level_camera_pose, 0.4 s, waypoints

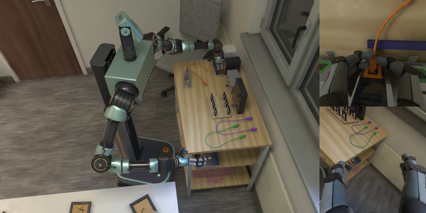R 95 1416 778, 74 49 45, 65 -38 -65, 126, tips 0 -75 146, 12 74 147, -12 74 147. L 355 1520 1588, 17 98 -9, -1 10 100, 7, tips 0 15 130, 12 -6 131, -12 -12 131. Base. Camera 1558, -6 77 63, 100 8 0
R524854445574549545565462435126t500500500i500500500m500500500 L589880647517598491499510600007t500500500i500500500m500500500 B500500500

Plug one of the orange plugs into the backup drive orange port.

R524854444 L592880647518598491499509600000t500480486i500516489m500517490 B500500501
